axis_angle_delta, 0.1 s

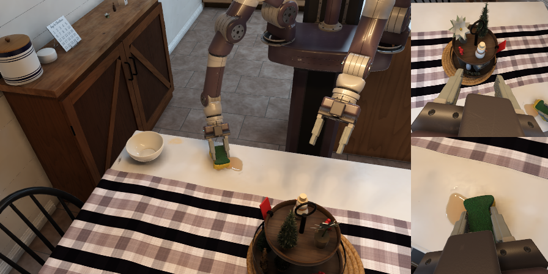R 414 -339 788, 57 29 -77, 48 -88 2, 44. L 589 13 1068, 66 -21 -72, -32 -95 -1, 64. Camera 1345 -63 1729, -71 -25 -65, -28 96 -7

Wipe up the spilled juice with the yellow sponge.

right position: 0.1 3.3 -0.3; rotation: 0.85 0.52 0.08 0.5; gripper: 4.0
left position: 0.1 0.0 0.0
